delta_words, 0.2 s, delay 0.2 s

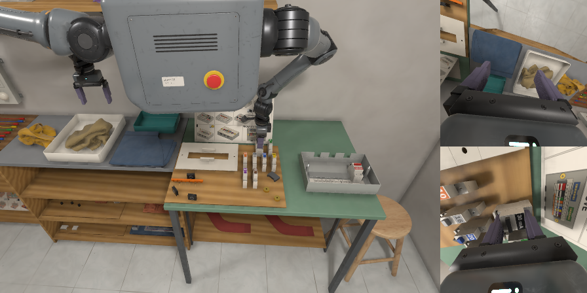R 179 860 1047, 0 100 0, 8 0 100, 44. L -522 549 966, 0 100 0, -100 0 -2, 94. Base. Camera 926, -2 64 77, 100 3 0

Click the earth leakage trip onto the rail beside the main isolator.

R right 2 up 46 near 2 cw 1 close 10 L right 0 B500500500
